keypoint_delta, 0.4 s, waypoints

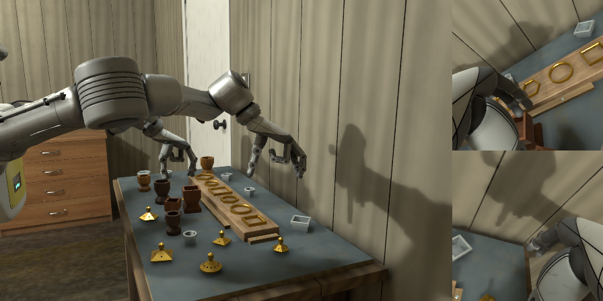R 117 247 888, 0 100 0, 100 0 -8, 104, tips 9 -10 133, 26 112 135, 7 113 135, -11 44 71. L -153 305 1081, 0 100 0, -86 0 -50, 61, tips 13 -16 134, 25 -95 136, 6 -91 135, -11 -44 70. Base. Camera 1295, 0 21 98, 100 1 0

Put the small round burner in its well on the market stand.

R500500500t500500500r500500500 L495568412499500492499500508t499505500i500503500m501499500r500500500 B500500500
